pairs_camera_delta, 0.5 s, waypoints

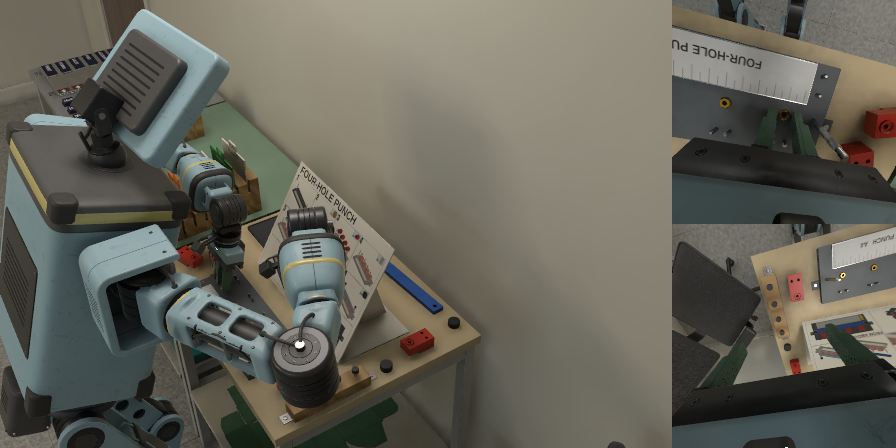R -42 171 1509, 4 80 60, -52 -50 70, 110. L -281 146 1904, -13 86 50, -52 -49 70, 21. Base. Camera 1280, -4 -80 -60

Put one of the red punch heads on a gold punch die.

L: position x=-2 y=-31 z=-23 rotation rx=-0.1 ry=+0.0 rz=+0.0 | base forward=+0 left=+0 turn_left=+0.0
